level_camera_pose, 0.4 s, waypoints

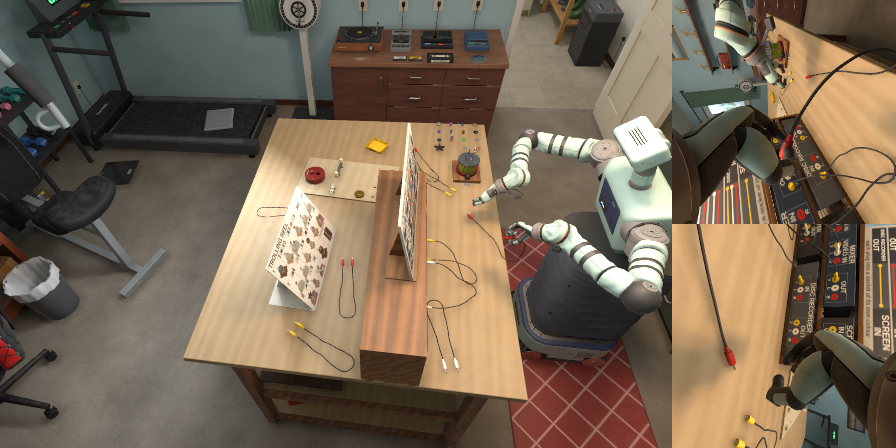R 541 1309 1228, -34 81 48, -81 0 -58, 10, tips 14 24 90, 14 56 92, 5 36 63. L 560 1198 926, -70 71 -4, 5 0 -100, 2, tips 16 -28 91, 15 -48 92, 5 -37 53. Base. Camera 1413, -5 76 65, 100 6 0
R635827557466581548419500442010t500500500i500500500m500500500 L640799481430571496505500400002t500500500i500500500m500500500 B500500500

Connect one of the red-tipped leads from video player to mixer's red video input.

R633845556472582550413500451010 L640799481430571496505500400000t500496498i501504498
